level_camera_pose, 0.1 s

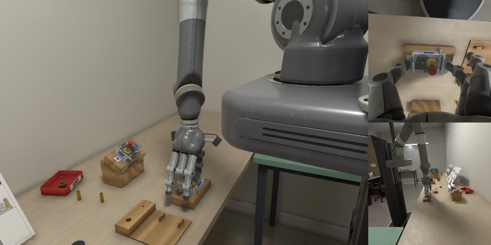R 9 437 766, 0 100 -1, -46 -1 -89, 83, tips 0 -57 176, 30 94 176, 0 49 178, -30 95 176. Base. Camera 512, -1 31 95, 100 3 0
R502609442500600499454499411083t500500500i500500500m500500500r500500500 B500500500

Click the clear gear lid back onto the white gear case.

R502609441500600499454499411102t500487501i500511494m500514500r500512494
